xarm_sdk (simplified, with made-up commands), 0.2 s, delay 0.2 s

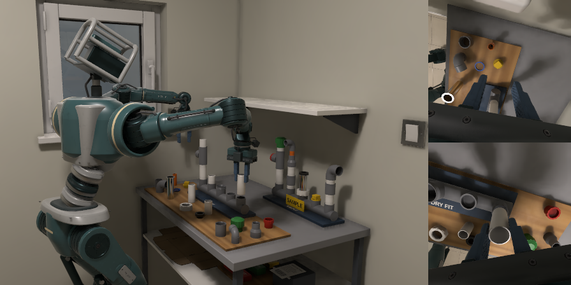R 476 -304 164, 0 1 -100, 23 -97 -1, 31. L 598 182 247, 0 1 -100, 96 -27 0, 43. Base. Camera -699 -1313 568, 70 69 -17, 70 -71 1
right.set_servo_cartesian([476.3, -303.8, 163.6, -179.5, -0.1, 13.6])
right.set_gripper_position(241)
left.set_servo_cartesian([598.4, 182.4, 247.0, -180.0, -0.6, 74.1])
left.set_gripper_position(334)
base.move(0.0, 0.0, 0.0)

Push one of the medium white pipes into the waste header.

right.set_servo_cartesian([476.2, -303.6, 136.1, -179.5, -0.1, 13.0])
right.set_gripper_position(0)
left.set_servo_cartesian([598.4, 182.3, 246.9, -180.0, -0.6, 74.0])
